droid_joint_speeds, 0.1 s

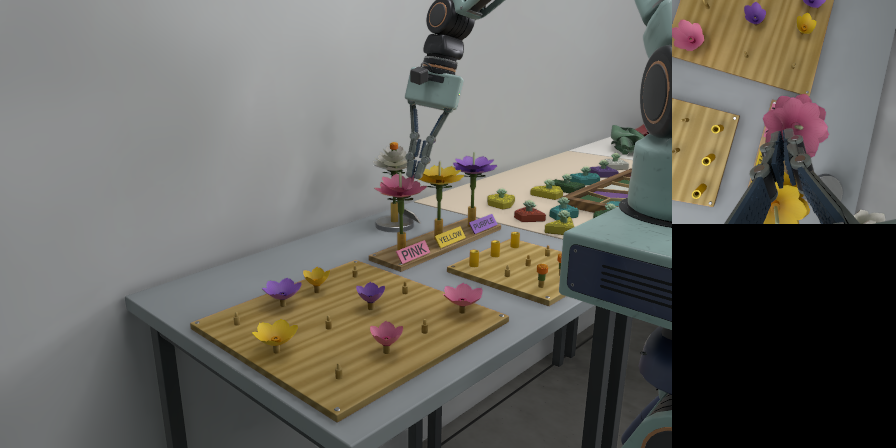R joints 45 42 39 93 -11 53 -129, 552 -94 175, 6 27 -96, 85 50 19, 2. Torso joints 384. Base. Camera -254 817 475, 71 -62 -32, -67 -75 -4

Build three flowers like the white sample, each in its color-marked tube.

[0.01, 0.06, 0.01, -0.09, 0.03, 0.11, -0.03, 0.87, 0.000, 0.000, 0.000, 0.00]
